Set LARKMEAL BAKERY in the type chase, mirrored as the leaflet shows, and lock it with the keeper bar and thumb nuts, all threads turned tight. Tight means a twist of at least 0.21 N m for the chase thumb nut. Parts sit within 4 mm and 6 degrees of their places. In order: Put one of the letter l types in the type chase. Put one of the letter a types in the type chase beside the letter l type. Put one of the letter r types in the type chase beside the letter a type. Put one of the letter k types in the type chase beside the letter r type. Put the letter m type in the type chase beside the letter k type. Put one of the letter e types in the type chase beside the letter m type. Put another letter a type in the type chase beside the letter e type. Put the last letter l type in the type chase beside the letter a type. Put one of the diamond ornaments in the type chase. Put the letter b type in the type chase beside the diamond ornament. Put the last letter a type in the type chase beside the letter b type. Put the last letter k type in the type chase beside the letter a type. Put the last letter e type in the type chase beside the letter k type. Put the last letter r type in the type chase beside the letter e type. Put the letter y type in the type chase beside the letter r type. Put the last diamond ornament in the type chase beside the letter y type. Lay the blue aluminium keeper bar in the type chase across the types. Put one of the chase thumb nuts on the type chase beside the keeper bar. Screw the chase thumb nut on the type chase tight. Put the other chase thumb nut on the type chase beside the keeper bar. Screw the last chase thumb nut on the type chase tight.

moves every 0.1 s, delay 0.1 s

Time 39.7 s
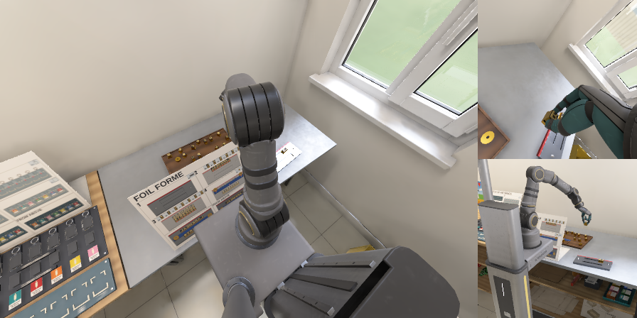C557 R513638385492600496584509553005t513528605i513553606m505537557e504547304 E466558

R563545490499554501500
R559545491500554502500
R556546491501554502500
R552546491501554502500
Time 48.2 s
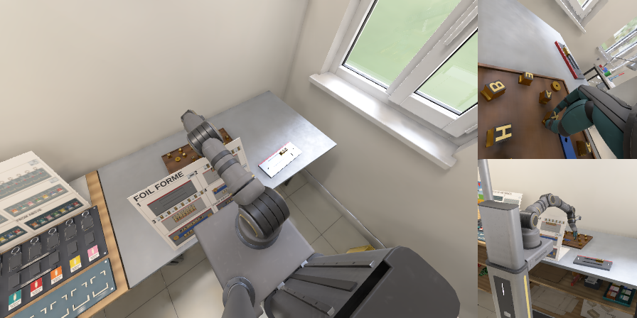C557 R469683387500600500595500468005t513527605i513553605m505536559e474598331 E466558

R502479502500498500500
R512466513500490499500
R525459525499480499500
R539458539499469498500
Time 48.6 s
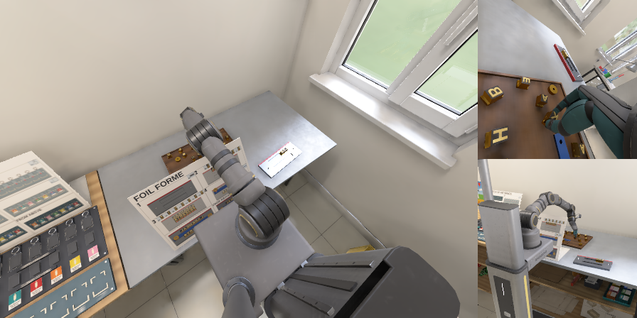C557 R470677388500600501596500471005t513528605i513553605m506536558e474594330 E466558

R547460546499462498500
R550458548500457497500
R549453546501455497500
R545445541502454497500
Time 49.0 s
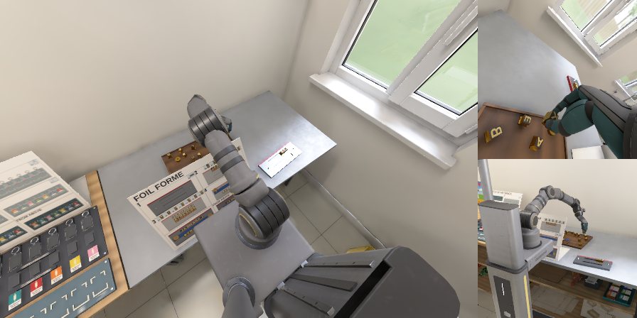C557 R484664402502600500599498511005t513528605i513553605m506536558e479582330 E466558

R542439536502454498500
R536432531502455498500
R532428525502457498500
R528425519502458498500
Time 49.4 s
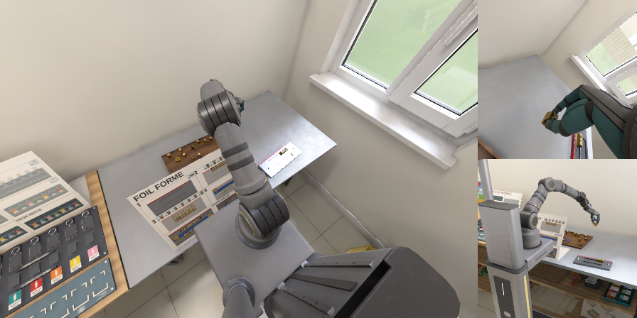C557 R498644415504600503580495560005t513528605i513553605m506536558e489567325 E466558

R527425513502459499500
R531435504502456499500
R536449494502454500500
R540476482502455500500
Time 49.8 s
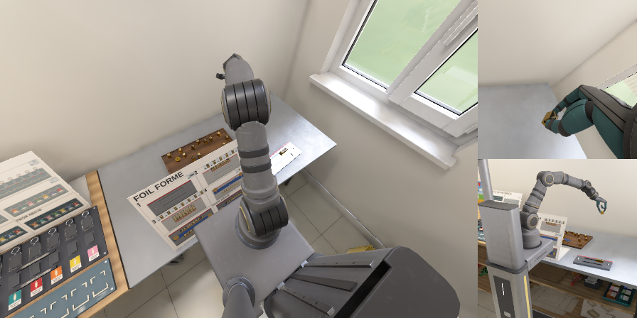C557 R507620421503600507542493590005t513528605i513553605m506536558e504554317 E466558

R542501473503459500500
R542524466503463500500
R542541461502467500500e554500482
R540552459501471501500
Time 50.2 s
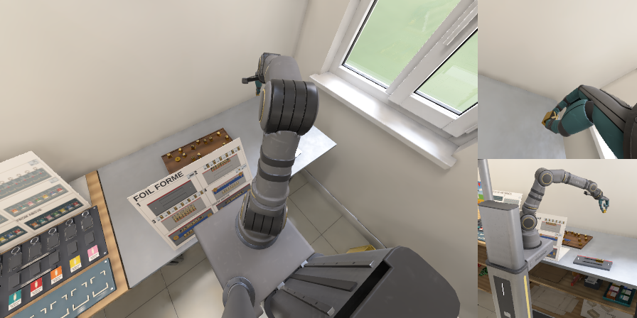C557 R521616413500599510494490599005t513528605i513553605m506536558e521548308 E466558

R537559458501475502500
R534562458501478502500
R532563459501480502500
R531564460501482501500
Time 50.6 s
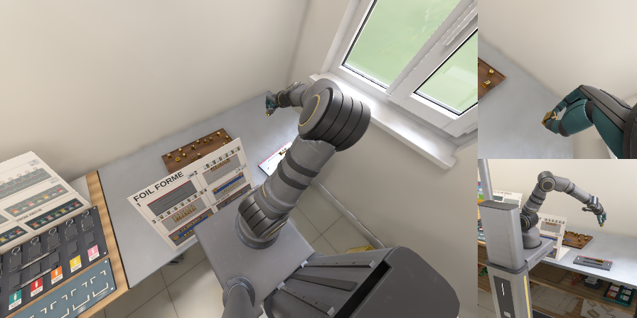C557 R534635399496599511464488592005t513528605i513553605m506536558e541552304 E466558

R530565460500483501500
R529565461500484501500
R528565462500485501500
R524559468500487500500t502506499m500501499
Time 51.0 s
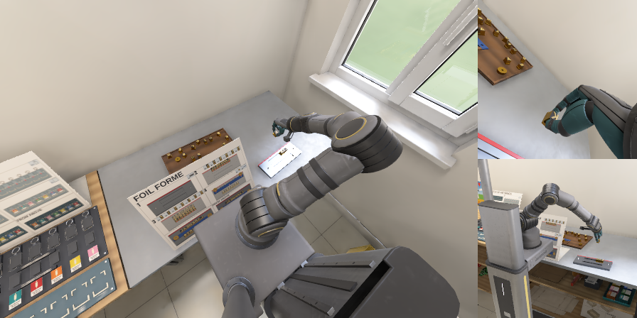C557 R545657386493599511446487583005t513528605i513553605m506536558e560565300 E466558

R517548476500491500500
R509532486500494500500
R504516494
hold
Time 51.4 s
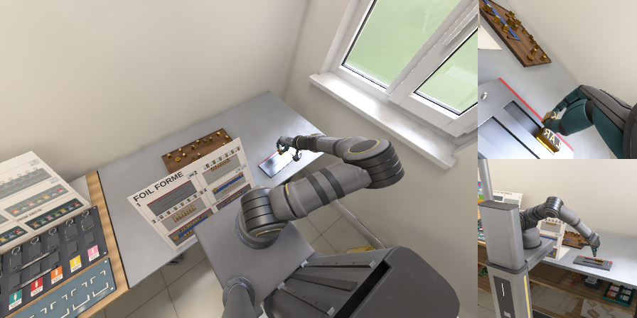C557 R551674377490599511436486576005t514527605i513553605m506537557e570577298 E466558

hold
R499500501
hold
R499502500
R500507500501498499500
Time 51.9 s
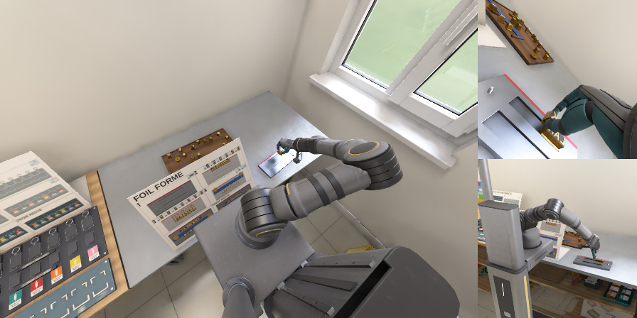C557 R552676376490599511435486575005t514527605i513553605m506537557e570579298 E466558

R500512500502497499500
R501514501t500506498
R501511501
R501507500
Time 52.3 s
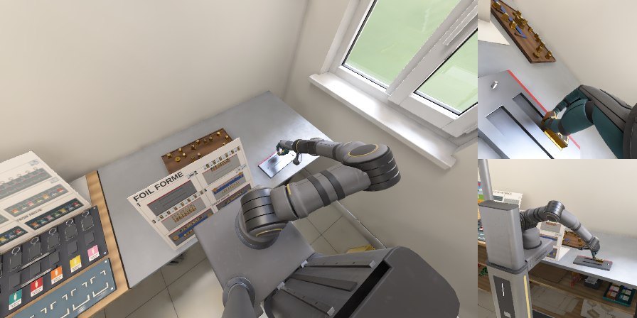C557 R552679376491599512433485573005t514527605i513553605m506537557e572582298 E466558

R501504500
R501502499
R500501499498500498500
R499502501494500495500
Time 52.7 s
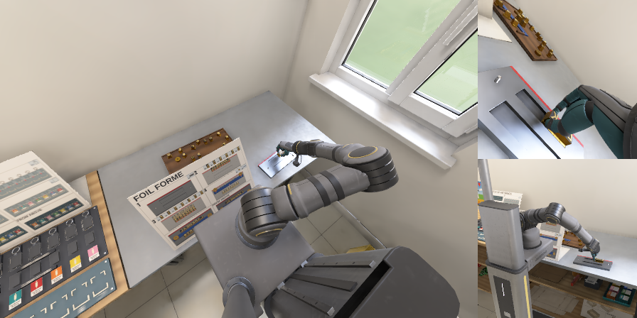C557 R553681376491599512433485573005t514528605i513553605m506537557e572583299 E466558

R498503503492500493500
R499503505491500493500
R499502504493500494500t499505499i501493498
R500502503
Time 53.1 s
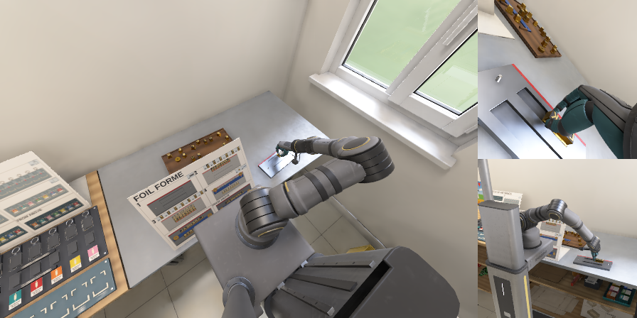C557 R553682376497600505432494574005t514528605i513553606m506537557e569580304 E466558

hold
R500501501
hold
hold
Rt499503499i500496499
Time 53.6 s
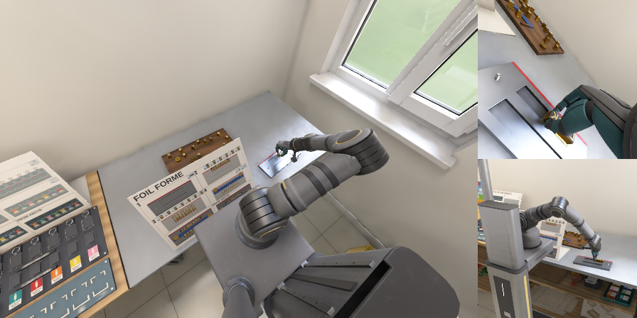C557 R553683377500600501432499574006t513527605i513553605m506537557e567578307 E466558

R500499501t500501500i500499500
Rt500499500i500501500
R500497501t500498500i500502500
R499489500t500498500i500502500
R496479502500498500500t500497500i500503500
R481470511500486500500t500496500i500503500m500500501
R462465523500471500500i500502500m500500502
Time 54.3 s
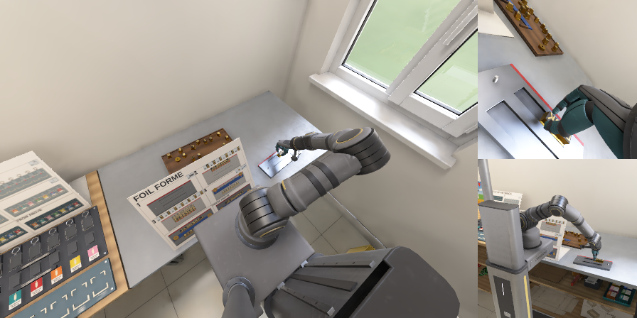C557 R552680377500600501432499573009t514524605i513555606m506537557e566576306 E466558

R442468530500458500500
R429473530499452500500m500500502
R421479522499452500500t499500500m500500502
R418482514499454500500
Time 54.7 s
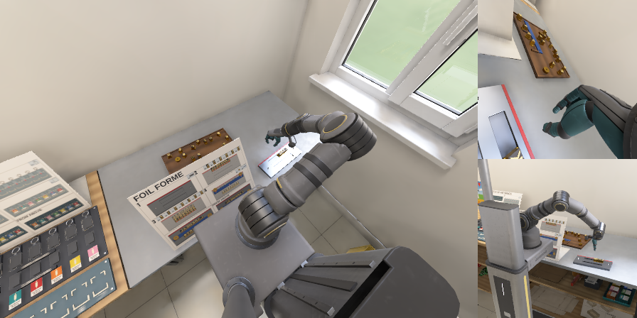C557 R537669385500600501409499541014t513521605i513557606m506537558e559574315 E466558

R416485503500458500500m500500502
R416487494500462500500
R416490485500467500500m500500502
R418491478500470500500
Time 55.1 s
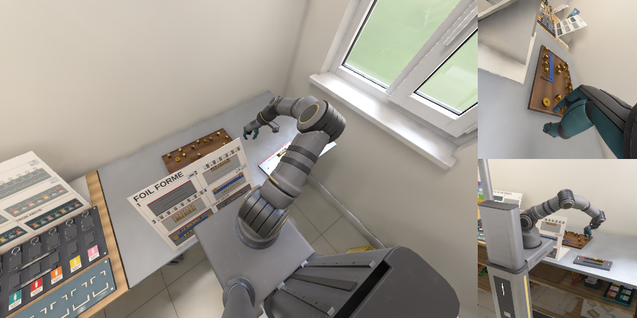C557 R509664387499600501400499491013t513521605i513557606m506537561e548576327 E466558

R419493472500474500500
R421495467500477500500
R422498463500479500500
R425501460500481500500
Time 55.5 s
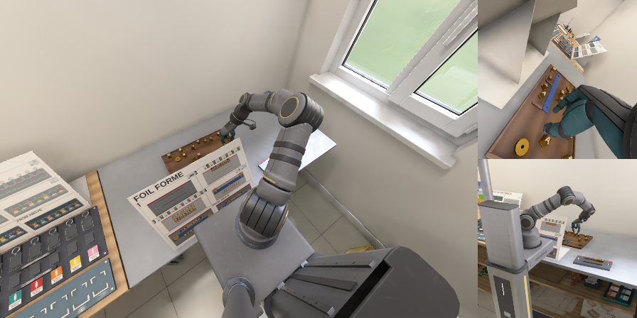C557 R481661379500600500409500459013t513521605i513557606m506537562e536575333 E466558

R427505457500483500500
R429508454500485500500
R432512450500487500500
R436515447500490500500
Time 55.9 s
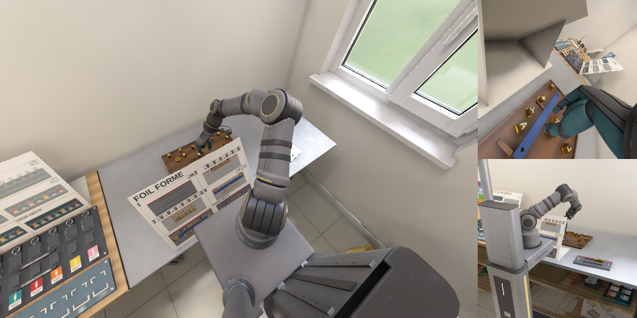C557 R456663365500600500419500441013t513521605i513557606m506537562e524574337 E466558

R441519444500493500500
R448523445500496501500
R461524455
R476523470500499501500
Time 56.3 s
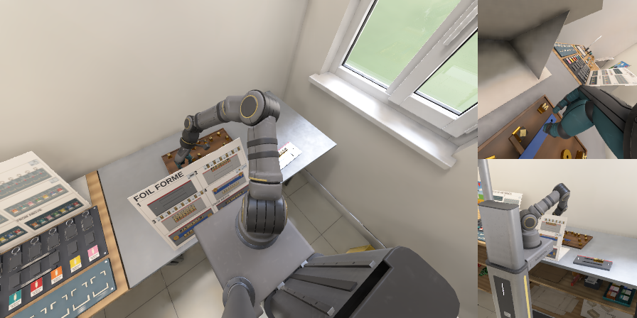C557 R436669346501600500426501433013t513521605i513557606m506537562e511576338 E466558

R489516486
hold
hold
hold
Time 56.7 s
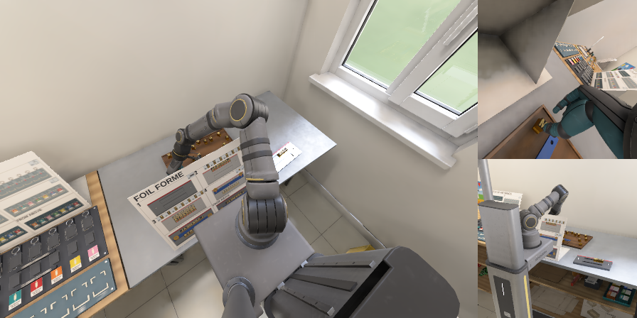C557 R429675338500600500427500432013t513521605i513557606m506537562e505580339 E466558

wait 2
R497495508
R494492513499500500500
R498495509499499500500
R504502498
